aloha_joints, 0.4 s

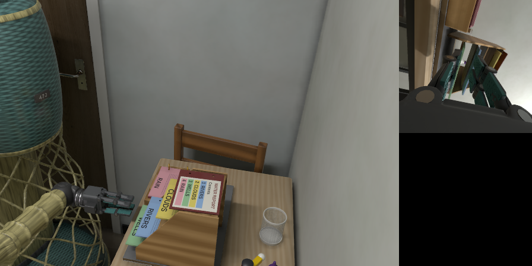R joints 53 36 60 126 -57 91 16, 508 5 70, 95 31 0, 0 1 100, 26. Torso joints 727. Camera 1123 -711 974, -37 75 -55, 88 47 5
[0.928, 0.624, 1.041, 2.201, -1.003, 1.581, 0.281, 0.23, 0.727]

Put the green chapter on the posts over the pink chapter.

[0.958, 0.694, 1.016, 2.185, -1.019, 1.532, 0.355, 0.23, 0.728]
